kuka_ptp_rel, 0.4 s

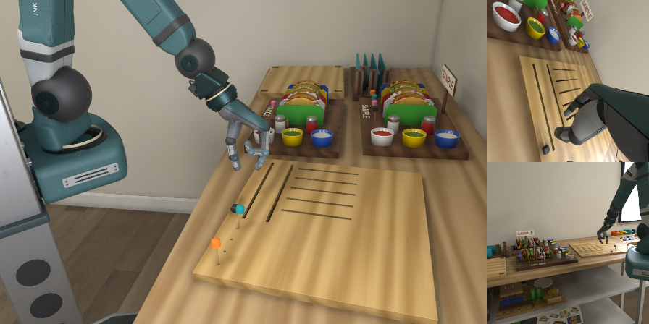R joints 44 4 141 5 -26, 336 -264 99, -22 -15 -96, 91 -39 -15, 15, tips 15 26 125, 15 68 125, 7 44 74. Torso joints 618. Base. Camera -63 -893 495, 47 75 -46, 83 -55 -6

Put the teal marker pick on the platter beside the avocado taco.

PTP_REL {A1 11.58, A2 2.79, A3 -2.40, A4 0.49, A5 0.72}
GRIP(14.2)
